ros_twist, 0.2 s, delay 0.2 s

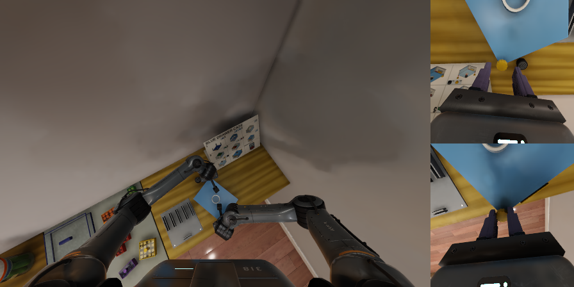R 99 -40 919, 0 0 -100, 39 -92 0, 24. L 342 35 948, 0 0 -100, -29 96 0, 47. Base. Head 0 69. Camera 216 0 1846, 36 0 -93, 0 -100 0

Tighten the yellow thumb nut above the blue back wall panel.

right_twist: {linear: {x: 0.000, y: 0.000, z: 0.000}, angular: {x: 0.00, y: 0.00, z: 0.00}}
right_gripper: {position: 0.000}
left_twist: {linear: {x: -0.001, y: 0.001, z: -0.048}, angular: {x: 0.01, y: 0.01, z: 0.00}}
left_gripper: {position: 0.007}
cmd_vel: {linear: {x: 0.000, y: 0.000}, angular: {z: 0.00}}
head: {pan: 0.00, tilt: 0.00}
